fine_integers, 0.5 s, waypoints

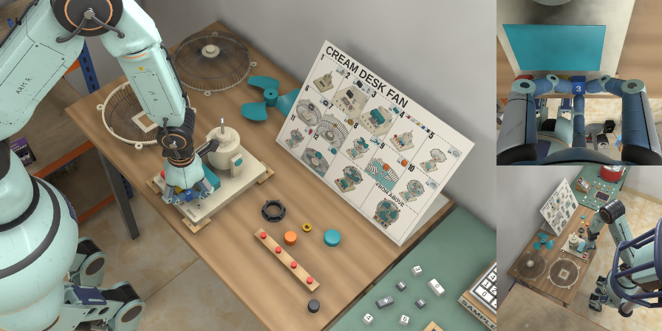R 300 -170 47, 0 0 -100, -50 -87 0, 20, tips 0 -20 132, 16 9 132, -13 7 132. Base. Camera -75 -794 1168, 39 43 -81, 74 -67 0
29964,-17045,4678,30305,-8138,67,1957,0,-2024,13239,1598,930,13227,-1284,701,13196,0,0,0

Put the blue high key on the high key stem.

29970,-17044,5344,30305,-8141,67,2659,0,-2280,13262,1802,1024,13229,-1791,1021,13212,-2,-8,0
